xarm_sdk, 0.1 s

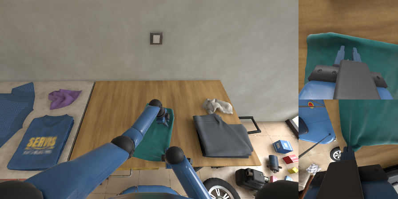R 307 -108 843, 17 0 -99, 99 -1 17, 3. L 554 -119 819, 0 -37 -93, -96 25 -10, 25. Base. Head 0 52. Camera 105 0 1652, 62 0 -78, 0 -100 0
right.set_servo_cartesian([307.0, -107.8, 843.3, 170.2, 0.1, 89.6])
right.set_gripper_position(27)
left.set_servo_cartesian([554.3, -119.0, 819.1, -174.1, -21.2, -106.6])
left.set_gripper_position(225)
base.move(0.0, 0.0, 0.0)
head.move(-0.1, 51.7)

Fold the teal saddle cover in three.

right.set_servo_cartesian([298.6, -108.5, 843.0, 169.3, 0.1, 89.5])
right.set_gripper_position(57)
left.set_servo_cartesian([554.3, -118.9, 817.0, -173.9, -21.1, -106.7])
base.move(-0.1, 0.0, 0.0)
head.move(-0.2, 51.7)
